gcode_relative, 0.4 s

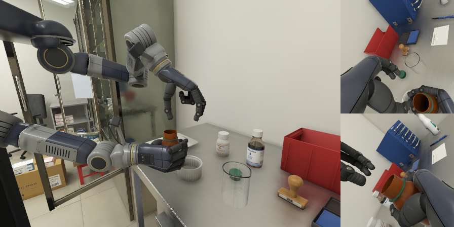R 532 162 137, 64 77 0, 77 -64 0, 0, tips 15 32 120, 22 51 124, 5 44 120, -12 45 118, -27 57 107. L 533 149 228, 1 0 -100, -100 -1 -1, 58, tips 15 -10 124, 24 -83 125, 6 -83 126, -10 -40 66, -22 -39 59. Camera 591 -276 344, -21 95 -25, 98 21 -3

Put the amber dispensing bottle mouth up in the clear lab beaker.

T1 G91 G1 X0.0 Y0.0 Z0.0 A0.0 B0.0 C0.0 S0.0
T2 G91 G1 X-30.9 Y-13.1 Z-9.3 A0.0 B0.0 C0.0 S58.0
